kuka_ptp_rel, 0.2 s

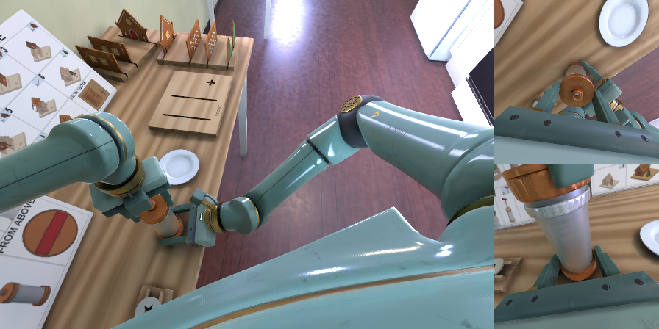R joints 62 20 -123 98 -47 -34 -54, 339 85 21, 33 86 -38, 94 -35 0, 63. L joints 66 30 -81 120 108 -119 -45, 341 86 138, 0 -1 -100, 14 -99 1, 59. Torso joints 426. Base. Camera 103 -26 589, 49 -20 -85, -37 -93 0

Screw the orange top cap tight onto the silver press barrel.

R: PTP_REL {A1 0.18, A2 0.07, A3 -0.04, A4 0.25, A5 0.27, A6 -0.08, A7 -0.16}
R: GRIP(53.3)
L: PTP_REL {A1 -1.64, A2 0.04, A3 1.93, A4 0.33, A5 0.08, A6 -1.70, A7 -8.98}
L: GRIP(49.4)
SET_torso({t1 -1.1})
